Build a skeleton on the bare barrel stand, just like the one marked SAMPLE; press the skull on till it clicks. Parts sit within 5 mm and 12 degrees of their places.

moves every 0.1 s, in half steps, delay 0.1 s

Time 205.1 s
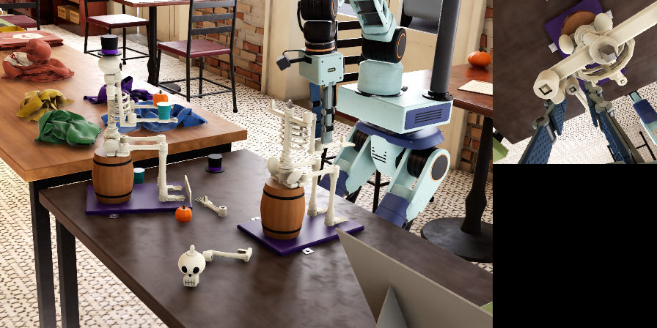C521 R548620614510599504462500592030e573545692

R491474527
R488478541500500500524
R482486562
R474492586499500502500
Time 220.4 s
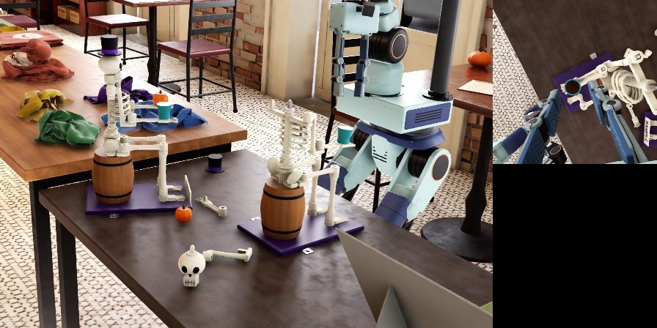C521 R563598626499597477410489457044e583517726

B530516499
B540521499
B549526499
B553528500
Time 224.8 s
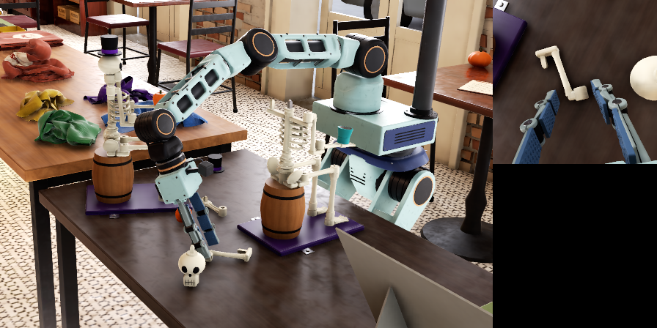C521 R487680586540591491475501403054e510588658

R507510499
hold
R498500499
R498500499500500500478
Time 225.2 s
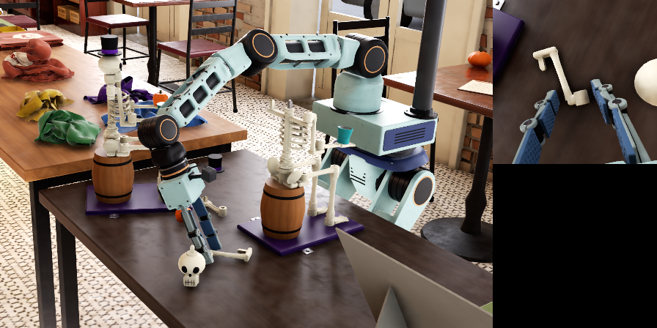C521 R488682585540591491475501403054e509589658

hold
hold
hold
hold
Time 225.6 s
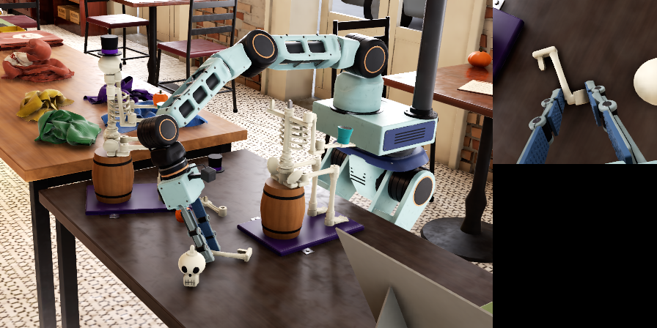C521 R487682585540591491475501403035e510589658

hold
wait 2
R502480501501500503500
R502456501502502505500
R501434503505510521500
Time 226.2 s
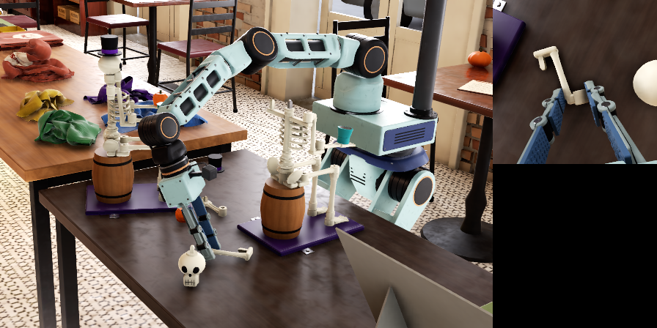C521 R488679585539592491475501403034e510587658

R505428507512516538500
R512416513519520550500
R519414516524524555500
R521408520527528557500
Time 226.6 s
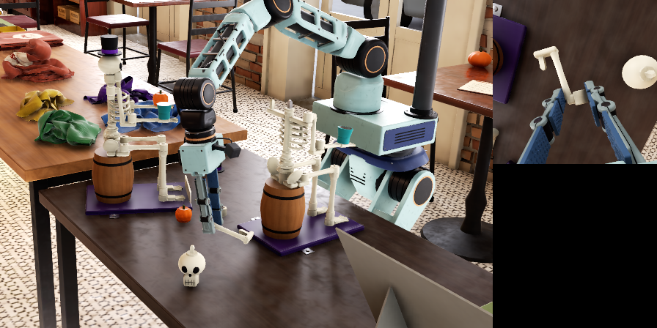C521 R489663587509600497463501407034e517561660

R525400522528530555500
R529390522527532548500
R535384524527532539500
R536384525524528528500
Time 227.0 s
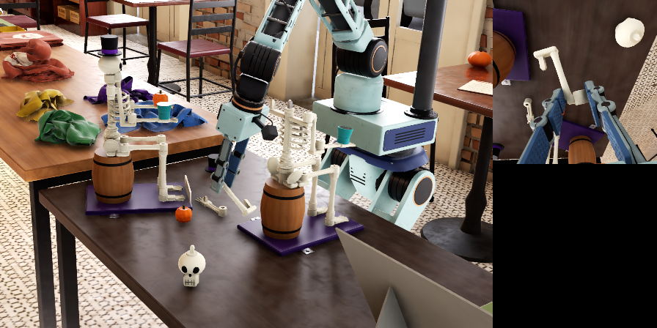C521 R496640592474595518442499418034e541540655

R540386523519524521500
R542386524517520515500
R545386523516518513500
R545384523515514510500
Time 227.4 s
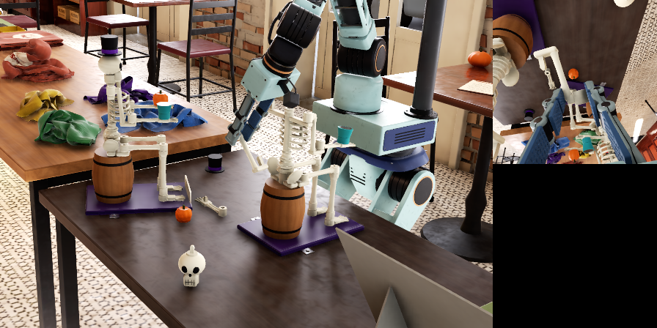C521 R504615597464587534429498429034e554532654

R545386523517510511500
R546386524520508514500
R551388524521508515500
R553392527523506516500
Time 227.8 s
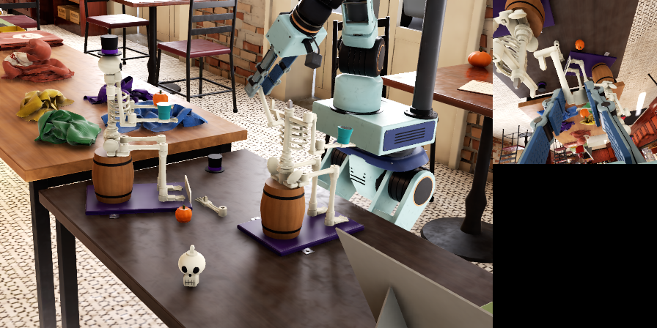C521 R514591602459579546424498435034e562528655

R551400533525504517500
R544426536524502515500e548492498
R535458541520502513500e559486503
R525502553520502514500e549484514
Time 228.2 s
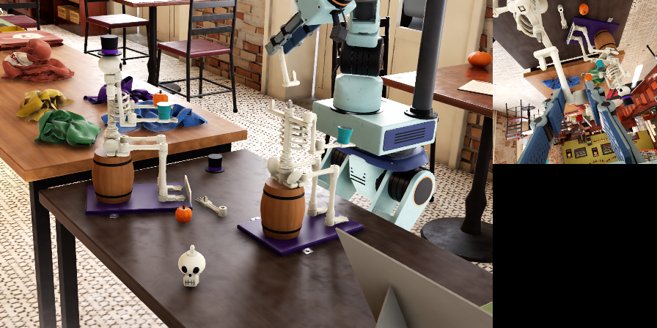C521 R523572610451566558423499436034e571526656

R513544563521502515500e528486516
R500578561523502516500
R494594551521502515500
R493590535515502510500
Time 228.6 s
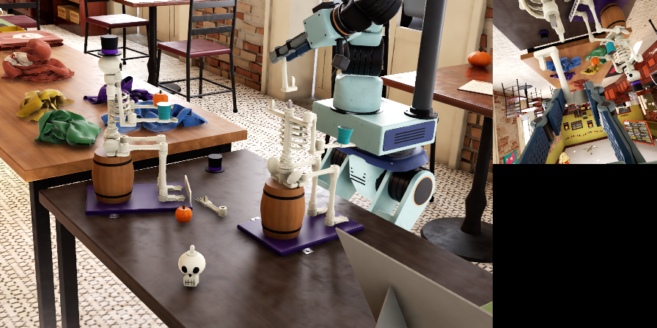C521 R525583622445549567423499437034e578523659

R494572524508500506500
R497554514505500503500
R499538506
R500522500
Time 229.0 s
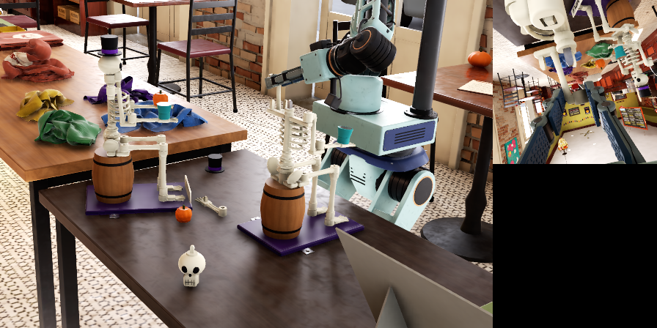C521 R524598627442542570422500437034e578526654

R500506500
hold
hold
R501510494500504500500
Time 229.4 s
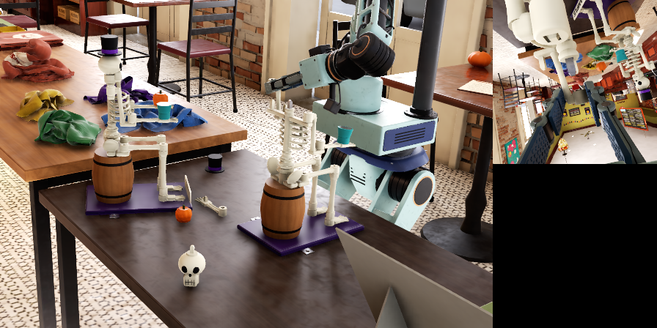C521 R524600627443542570422500437034e578527653

R504520488501506498500
R503522490501504498500
R502518496
R500510500
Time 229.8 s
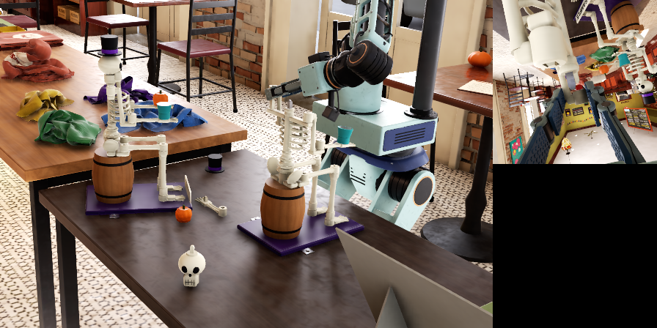C521 R525603625445542572421501439034e577530650

hold
R500500500
R500500500
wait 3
R500504500
R500506500
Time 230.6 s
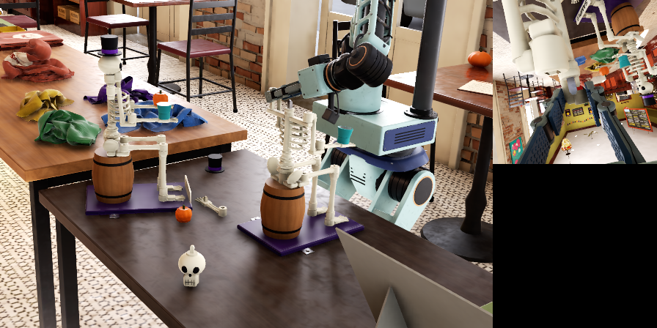C521 R525604625445543572421501439034e577530649

R500508500
R500508500
R500506500
R500506500
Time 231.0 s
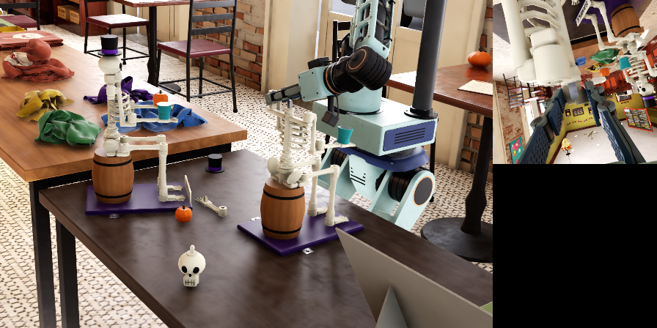C521 R525606625445543572421501439034e577531649

R500508500
R500510500
R500512500
R501512498
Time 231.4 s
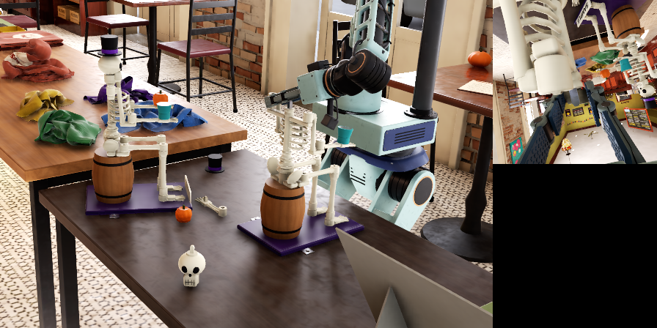C521 R525608625445543572421500439034e577531648

R501510498
R501510498
R501510498
R501510498
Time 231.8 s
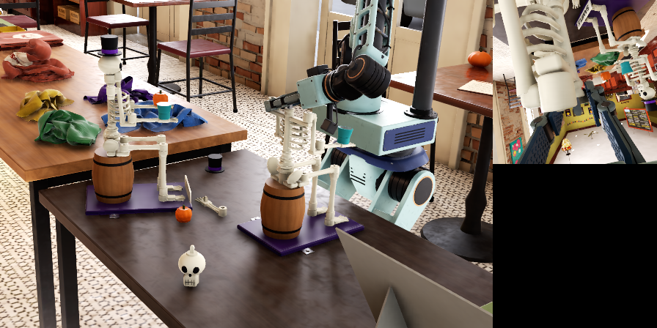C521 R525610625445542572421501439034e577532647

hold
hold
R500502500
hold
